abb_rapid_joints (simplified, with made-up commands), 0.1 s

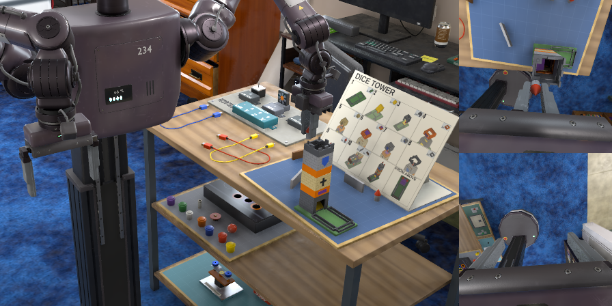R joints -14 132 36 128 -73 41 153, 366 -249 1211, 0 0 -100, 0 -100 0, 110. L joints 37 137 -65 134 -53 15 16, 192 485 1058, 0 0 -100, 100 10 0, 18. Torso joints 828. Base. Camera 1440 -571 1861, -74 48 -48, 53 85 2
T_ROB_R: MoveAbsJ [-13.9,131.8,36.0,128.4,-72.9,40.6,153.4], v10, fine, tool0;
T_ROB_R: g_MoveTo 110.0;
T_ROB_L: MoveAbsJ [36.8,137.3,-65.3,133.6,-52.9,14.9,15.6], v10, fine, tool0;
T_ROB_L: g_MoveTo 17.5;
Set_torso [828.1];
Set_base [0.0,0.0,0.0];

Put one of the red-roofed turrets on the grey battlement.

T_ROB_R: MoveAbsJ [-14.0,131.9,36.0,128.3,-72.9,40.6,153.4], v10, fine, tool0;
T_ROB_L: MoveAbsJ [36.5,136.4,-66.0,133.4,-52.4,13.9,15.6], v40, fine, tool0;
T_ROB_L: g_MoveTo 15.3;
